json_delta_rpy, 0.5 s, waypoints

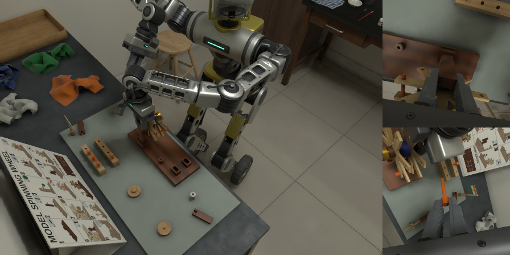R 418 -157 270, 64 -5 -77, 73 -27 62, 11. L 499 -53 145, 3 0 -100, -22 -97 -1, 25. Base. Camera 944 473 938, -52 -36 -77, -59 81 2

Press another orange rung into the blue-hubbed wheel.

{"right": {"position": {"x": -56.4, "y": 60.9, "z": -53.2}, "rotation": {"roll": 18.7, "pitch": -12.8, "yaw": -34.5}, "grip": 0.00}, "left": {"position": {"x": -1.7, "y": -0.4, "z": -3.0}, "rotation": {"roll": 0.1, "pitch": 0.6, "yaw": -0.5}, "grip": 0.00}}
